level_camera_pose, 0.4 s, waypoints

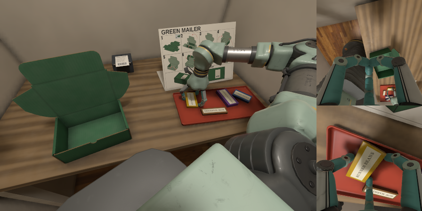R 178 484 473, 1 100 0, 100 -1 -2, 76, tips 0 -46 146, 40 23 146, -39 23 146. L -480 186 150, 0 100 0, -55 0 84, 0, tips 0 8 133, 7 -4 133, -6 -4 134. Base. Head -36 49. Camera 1302, 0 75 66, 100 0 0
R544621368501600500600499498076t500500500i500500500m500500500 L380546288500600500445500584000t500500500i500500500m500500500 B500500500 E500500

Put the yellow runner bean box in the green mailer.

R544621368501600501600499498061t500507500i492495499m509494499 Lt500498498i496502497m504503497 E501500
